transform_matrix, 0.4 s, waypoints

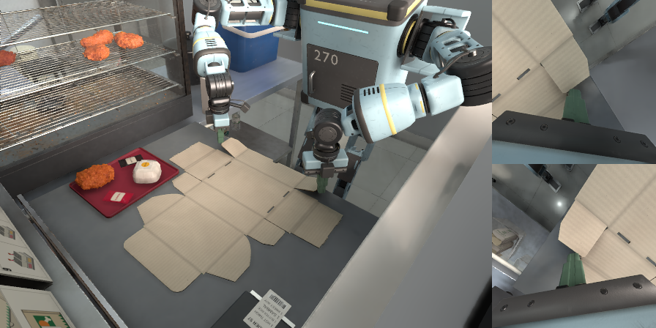R 479 -206 40, -7 -6 -100, 60 79 -9, 0. L 459 185 39, -8 6 -100, -68 73 10, 0. Base. Camera 1104 442 630, -60 -51 -61, -66 75 3
right matrix: -0.797 0.601 -0.066 0.479 0.604 0.795 -0.062 -0.206 0.015 -0.089 -0.996 0.040; gripper: 0.000
left matrix: -0.733 -0.676 -0.077 0.459 -0.680 0.731 0.061 0.185 0.015 0.097 -0.995 0.039; gripper: 0.000
base: 0.000 0.000 0.000

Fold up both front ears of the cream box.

right matrix: -0.794 0.603 -0.078 0.475 0.605 0.796 0.000 -0.221 0.062 -0.047 -0.997 0.036
left matrix: -0.731 -0.678 -0.078 0.456 -0.679 0.734 -0.007 0.193 0.062 0.048 -0.997 0.035
